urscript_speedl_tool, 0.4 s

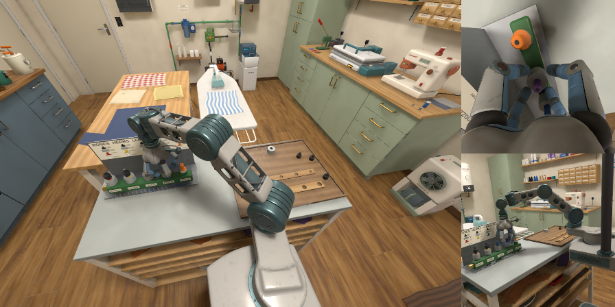R -298 601 481, 0 100 0, -78 0 -62, 49, tips 0 -34 158, 35 0 158, 0 34 158, -34 0 157. Base. Head -13 46. Camera 703, 0 72 70, 100 0 0

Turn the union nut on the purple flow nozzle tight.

speedl(in_tool([-0.001, 0.000, -0.001, 0.00, 0.00, -2.08]), a=5)
rq_move(192)
set_thumb([0.000, 0.013, 0.000])
set_index([-0.015, 0.000, 0.000])
set_middle([0.000, -0.013, 0.000])
set_ring([0.009, 0.000, 0.000])
set_base([0.000, 0.000, 0.000])
set_head([0.00, 0.00])
